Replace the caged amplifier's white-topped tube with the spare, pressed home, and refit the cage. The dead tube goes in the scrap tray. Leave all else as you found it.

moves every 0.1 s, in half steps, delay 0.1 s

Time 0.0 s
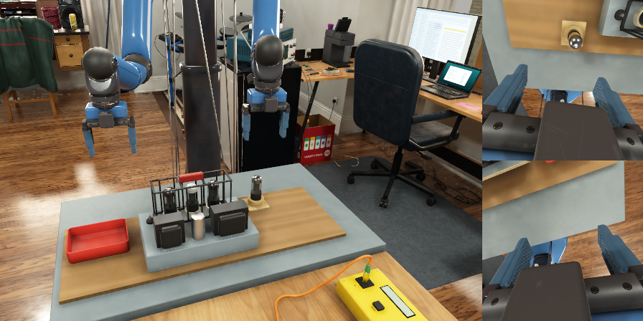C528 R421614466500600500403500477094e421578543 L522607481500600500403500477094e524572558

hold
B501496503
B504484510
B509470519
B513458527
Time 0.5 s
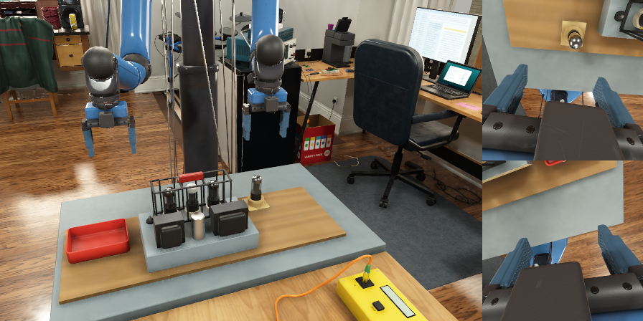C528 R422613463499600500403499475094e420578541 L522607481499600500403499475094e523572557

B515450531
B517446534
B516449533
B514455530
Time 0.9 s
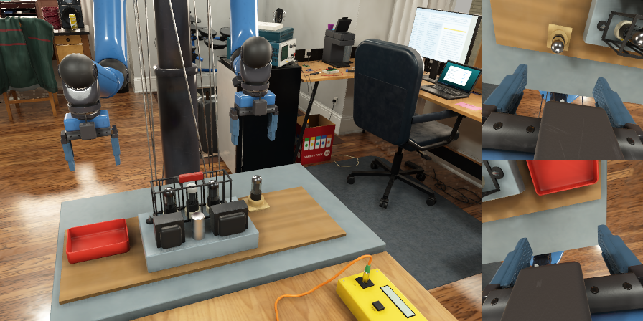C528 R415614446500600500406500466094e408578525 L512607473500600500406500466094e509572551

B510466523
B506479514
hold
hold
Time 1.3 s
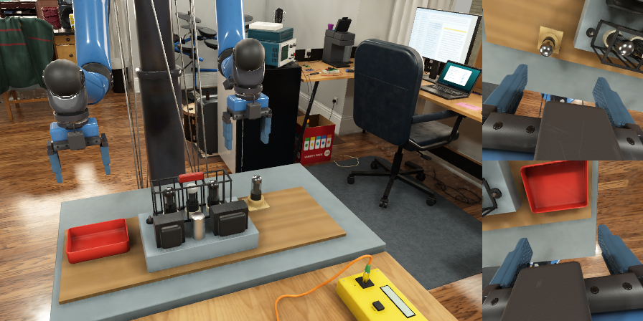C528 R413614436500600500408500460094e400578512 L509607469500600500408500460094e499572545

hold
hold
hold
hold
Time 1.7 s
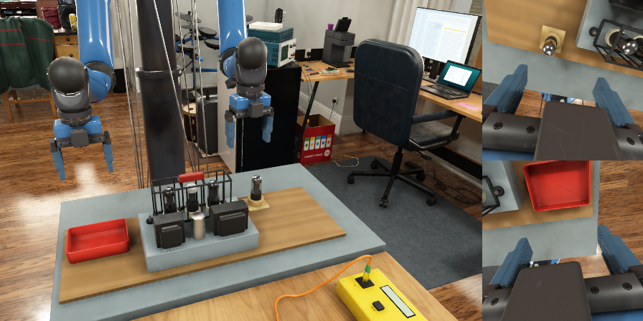C528 R414613437500600500408500460094e400578513 L510607470500600500408500460094e499572545

R497502496500496500460 L496500495500502500500
R501500498500492500460 L495500497500508500500
R504498500500484500460 L488502493500518500500
R505500498500476500500 L482502488500526500460
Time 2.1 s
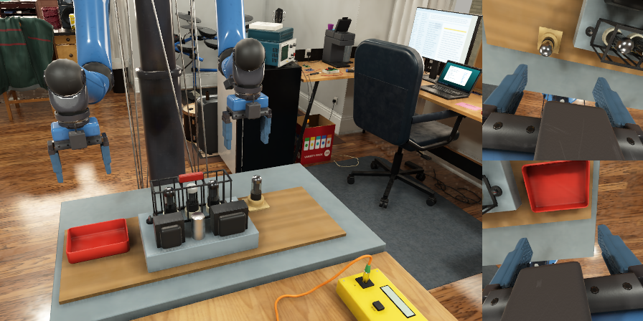C528 R414614436500600500410500456093e400578512 L509607469500600500406500465094e499572545

R503502495500472500460 L475504482500534500460
R502504492500470500473 L471504478500538500460
R502504492500470500500 L469504477500538500460
R504504493500470500500 L471504478500536500460
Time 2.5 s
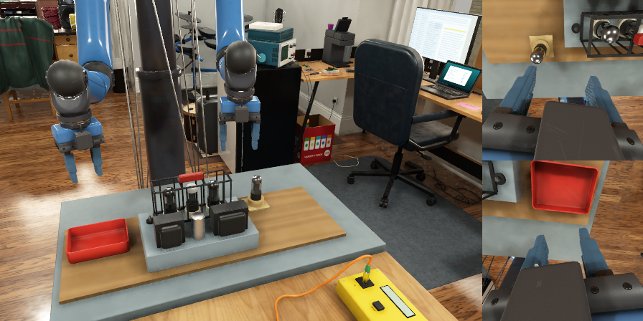C528 R415615435500600500422500438045e401577511 L503609465500600500400500491064e497570542

R504502493500468500500 L472504480500536500468
R505502496500468500500 L471504482500538500500
R505502496500470500500 L472504480499538502500
R503502495500470500500 L471504478499538502500
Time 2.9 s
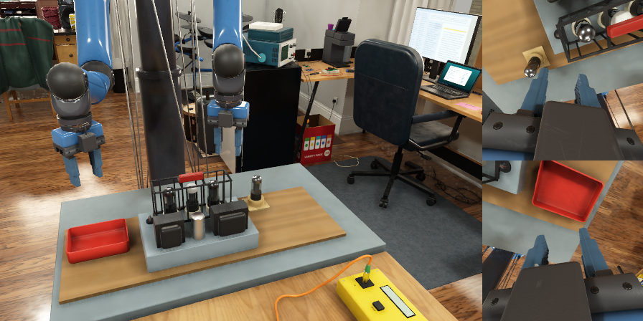C528 R416616434500600500439500421045e401576510 L497610460500600501402500520033e494568538

R502504492500470500500 L471504478500538500500
R504504493500470500500 L471504478498536499500
R503502495498474499500 L470504480500536500500
R502500496498480499500 L472504480500538500500
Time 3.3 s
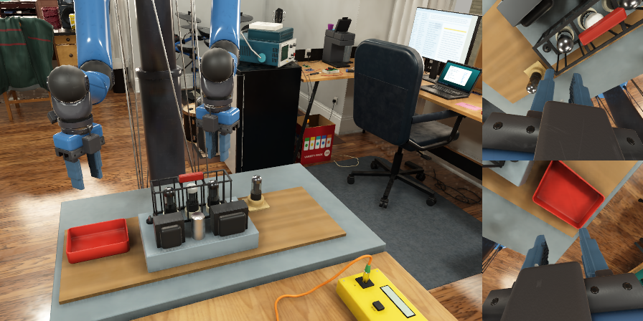C528 R416616432500600500459500409045e402576509 L490611455500600500412500547025e492564535

L472504480500538500500
R500500500500496500500 L472504480499538502500
L472504480499538502500
L470504480498538499500
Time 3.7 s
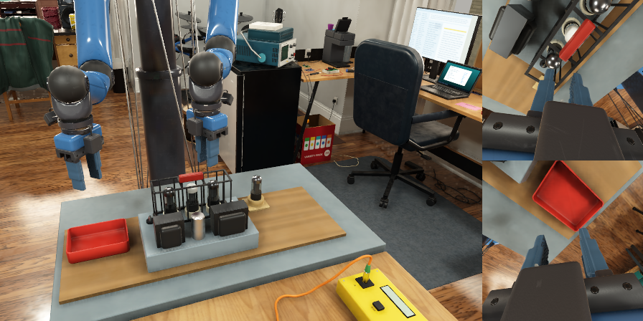C528 R417617432500600500466500406045e402575509 L484612451500600501429499571025e489560530

L470504480498538499500
L473502479500536500500
L474504481500534500500
L477502483500530500500
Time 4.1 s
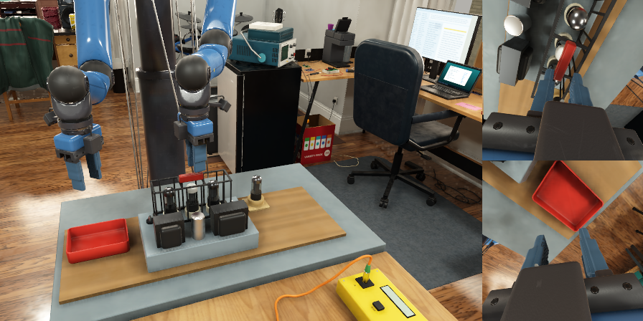C528 R417617432500600500466500406045e402575508 L478613446500600501452500588025e486555526

L483502489500522500500
L490500493499512502500
L495500497499506502500
hold
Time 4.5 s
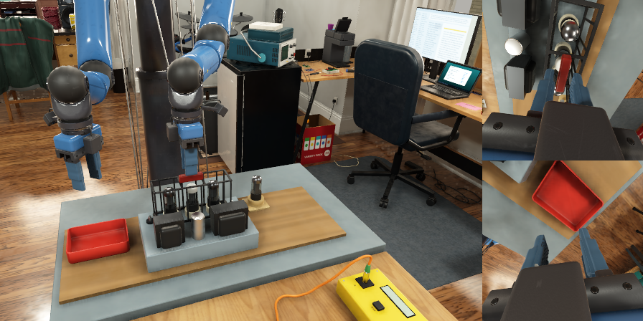C528 R417617432500600500466500406045e402575508 L474614443500600500466500594025e484551523

hold
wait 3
R502498501 L502498501
hold
hold
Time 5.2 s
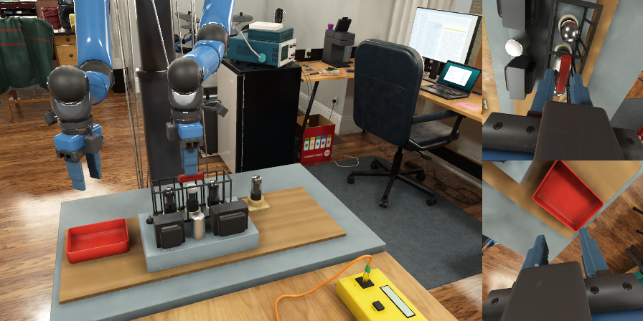C528 R417616432500600500466500406045e402575509 L474614443500600500466500594025e484551523

hold
L501512503
R499500502 L503524506
L502534505
L501536503
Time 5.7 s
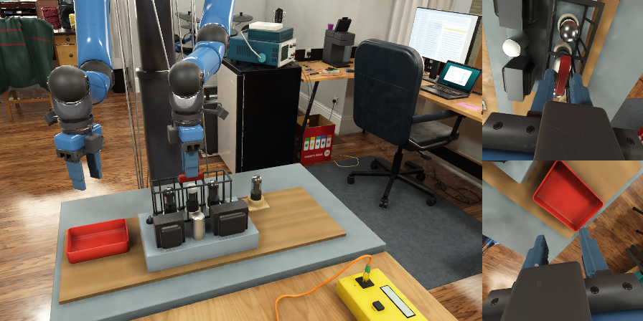C528 R417616432500600500466500406045e402575509 L475616444500600500466500594025e484552523

L500522500
hold
hold
L500500500500500500475
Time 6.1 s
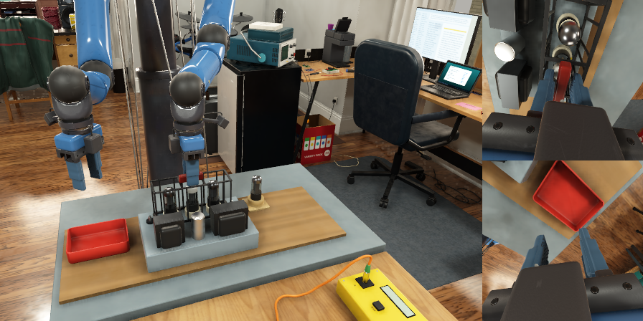C528 R417617432500600500466500406045e402576509 L475621444500600500466500594025e484551523

hold
L500500500
hold
hold
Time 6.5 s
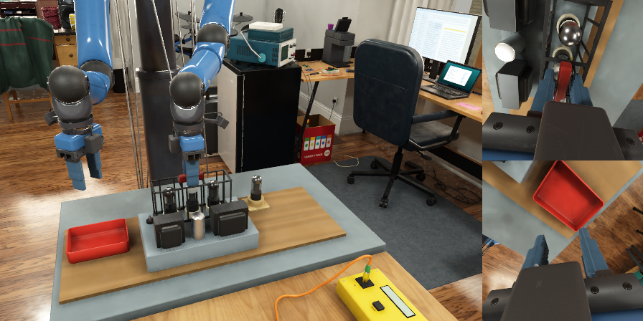C528 R417617432500600500466500406045e402576509 L475622444500600500466500594018e484551522

hold
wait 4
L499494502
L499482502
L500454500
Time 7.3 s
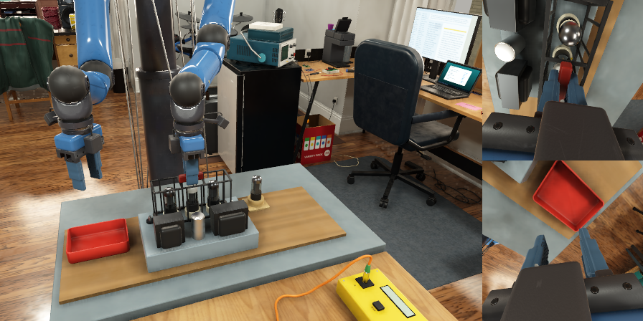C528 R417617432500600500466500406045e402576509 L475621444500600500466499594014e484551523

L500428500
L500406500
L502398501500498500500
L513414500500494500500
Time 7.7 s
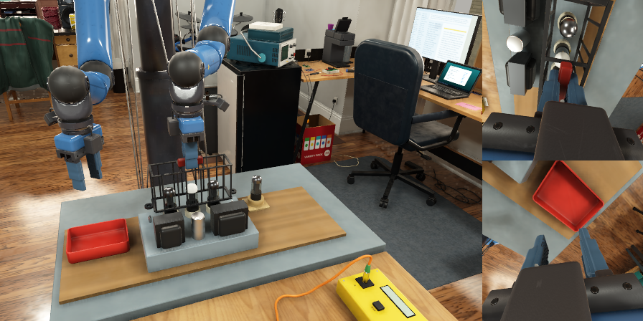C528 R417617432500600500466500406045e402576509 L475608444500600500466499594014e484552523

L531438501500488500500
R502500501 L555464502500480500500
R506500501 L577484505500472500500
R520500504 L592494510500466500500
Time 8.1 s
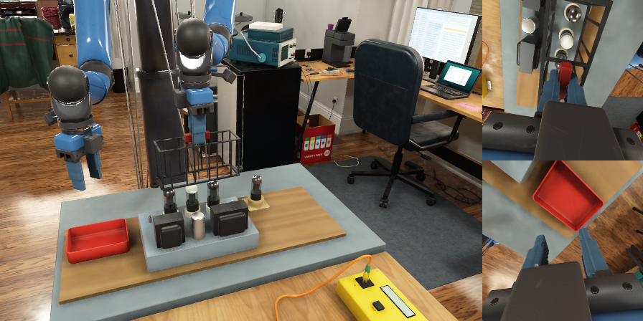C528 R417617432500600500466500406045e402576509 L482594444500600500457500590014e487551522

R538500509 L595496512500462500500
R560502514 L597496513501462498500
R579504517 L596496515501462498500
R590504518 L596496515498462499500
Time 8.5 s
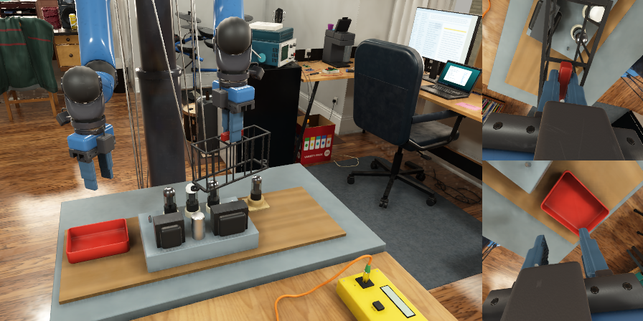C528 R425617434500600500466500406045e405575509 L503593447500600501434499575014e497553524

R594504519 L597498518498464499500
R596506519 L595498521500464500500
R596506519501500498500 L594496523500462500500
R596504519 L594494523501462498500
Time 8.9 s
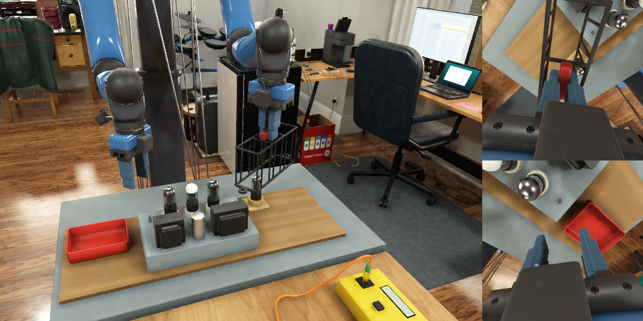C528 R446618438500600500466500406045e413574509 L524594451500600500415500553014e507554526

R593504520 L594496523501462498500
R584504520 L591496526500464500500
R574502514 L585496527500466500500
R551502511 L569496523498472499500
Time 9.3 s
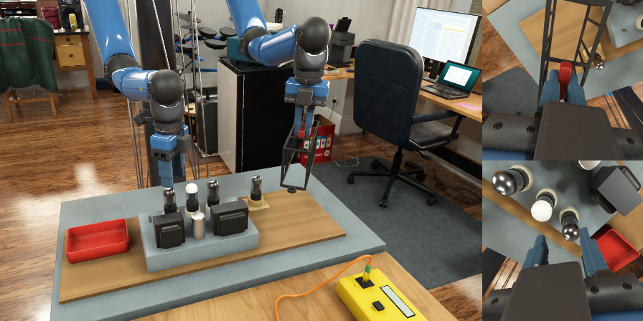C528 R467620442500600500466500406045e422570508 L545593456500600501403500526014e517553528

R528500506 L550496517498480499500
R512498504 L528496511500488500500
R502498501 L512496504
L502496501501498498500
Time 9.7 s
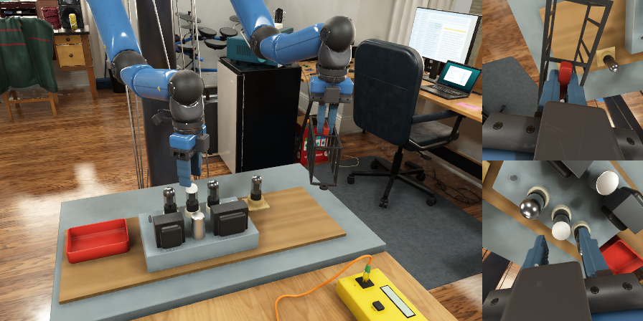C528 R475620443500600500466500406045e427568507 L558593460500600500400500510014e523552530

hold
hold
R499500502 L499496502
hold
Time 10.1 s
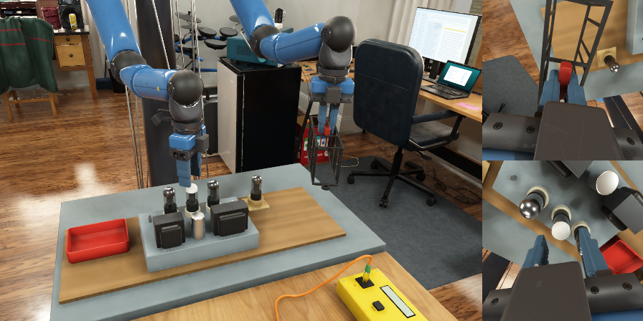C528 R475620443500600500466501406045e427568507 L558593460500600501400500509014e523552530

hold
hold
R499498502 L497494501
hold
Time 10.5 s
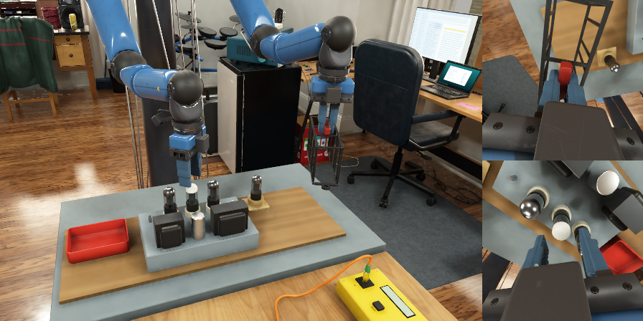C528 R475620443500600500466501406045e427568507 L558593460500600501400500509014e523552530

L499496502
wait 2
R499512502
R500526504
R500542504
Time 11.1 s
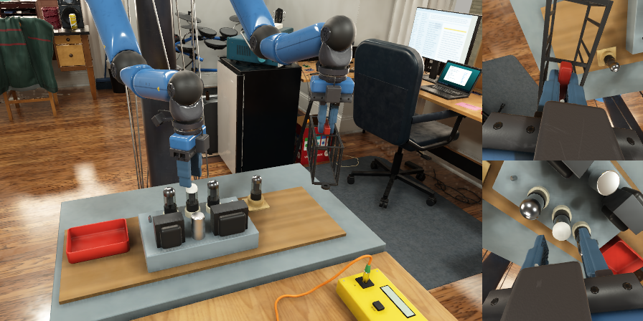C528 R475621444500600500466501406045e426568507 L558593460500600501400500509014e523552530

R501550503500500500460
R500536500500500500460
R500516500498500499460
R499504502498500499460
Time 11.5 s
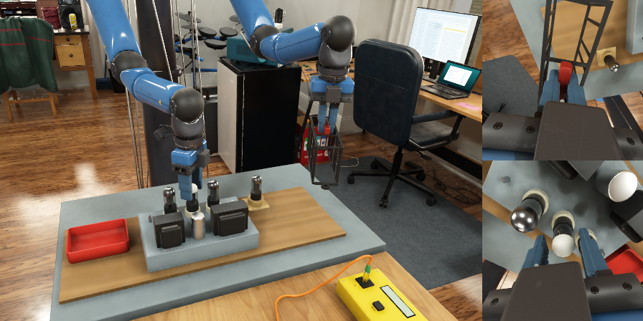C528 R475631444500600501466501406041e427568508 L558593460500600501400500509014e523552530

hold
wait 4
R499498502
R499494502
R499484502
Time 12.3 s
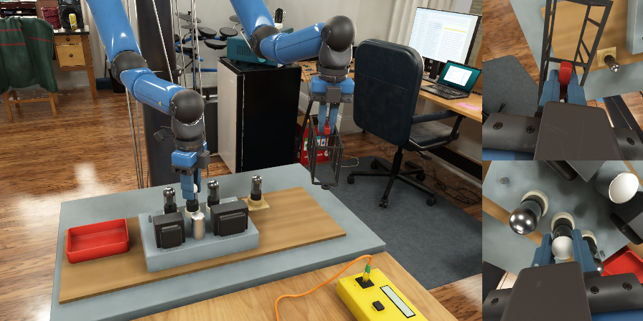C528 R475631444500600500466500406027e426568508 L558593460500600501400500509014e523552530

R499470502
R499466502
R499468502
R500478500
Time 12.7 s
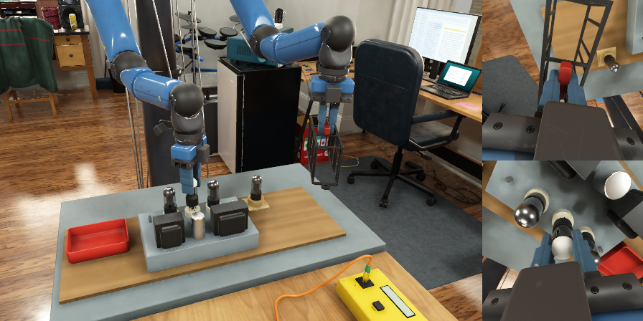C528 R475626444501600500466500406028e426568508 L558593460500600501400500509014e523552530

R500490500
hold
hold
hold
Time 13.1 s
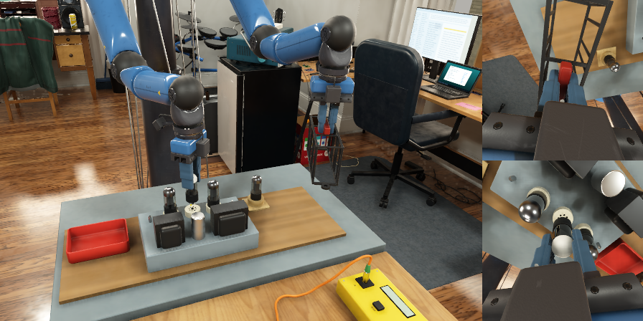C528 R475624444500600500466500406027e426568508 L558593460500600501400500509014e523552530

hold
R496486498
R494472494500498500500
R483446482500494496500
R467422469499488493500
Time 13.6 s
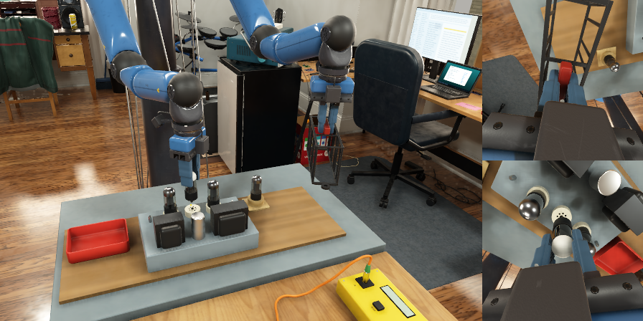C528 R474621443501600500466500406027e426568507 L558593460500600501400500509014e523552530

R447420458498484490500
R432434453499480488500
R418458454500476487500
R411480459499472486500
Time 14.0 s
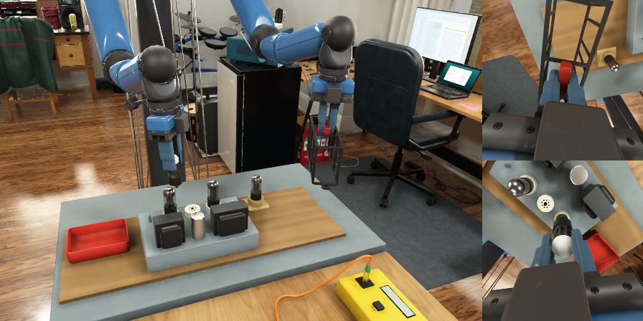C528 R464605435508600500478502402027e421567502 L558593460500600500400500509014e523552530

R408512469497474485500
R408538481499476486500
R414558491498478487500
R420568496497480489500
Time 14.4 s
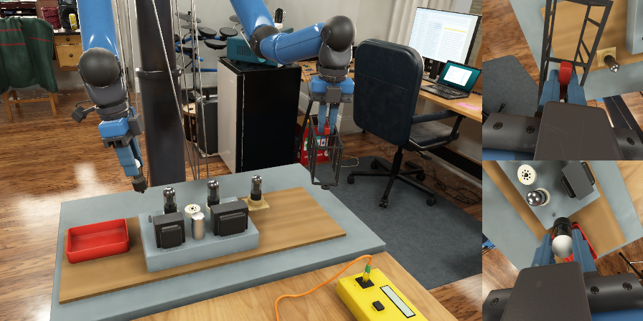C528 R444607427520598502498502400027e409569500 L558593460500600501400500509014e523552530

R430578504498484490500
R443584506499486493500
R463576505497492496500
R482560504498496499500
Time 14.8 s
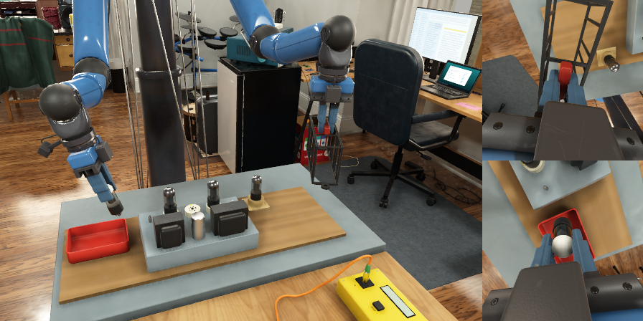C528 R428624427527596504512501401027e401573503 L558593460500600500400500509014e523552530

R494534503
R497510501
hold
hold
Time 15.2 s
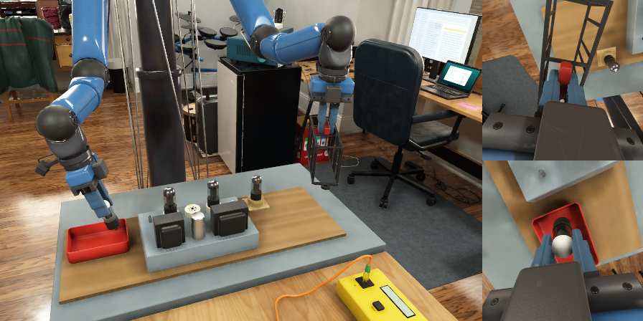C528 R426633427527596504514500401027e399573504 L558593460500600501400500509014e523552530

hold
R500508500501500498509
R500520500
R500536500
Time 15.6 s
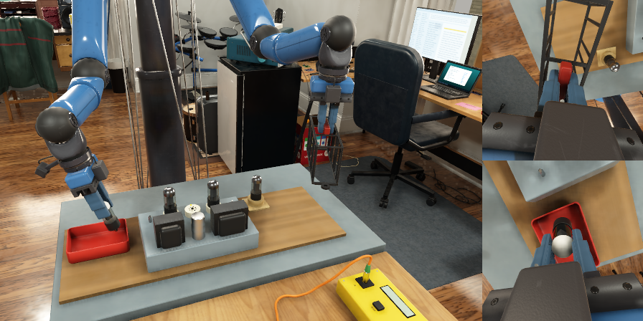C528 R426634427528596505514501401027e399573504 L558593460500600501400500509014e523552530

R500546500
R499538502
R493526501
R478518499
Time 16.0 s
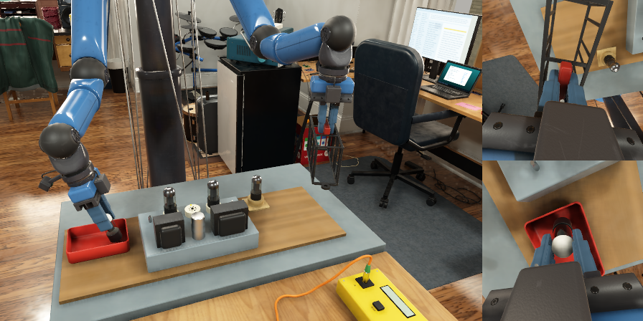C528 R426643427528596505514501401028e399572503 L558593460500600501400500509014e523552530

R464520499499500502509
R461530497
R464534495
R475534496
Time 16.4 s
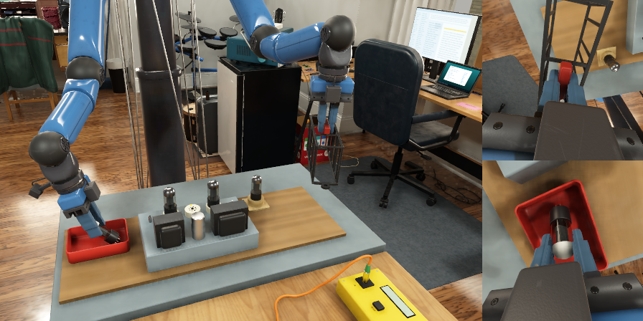C528 R419648426528596504514501401028e397572501 L558593460500600500400500509014e523552530

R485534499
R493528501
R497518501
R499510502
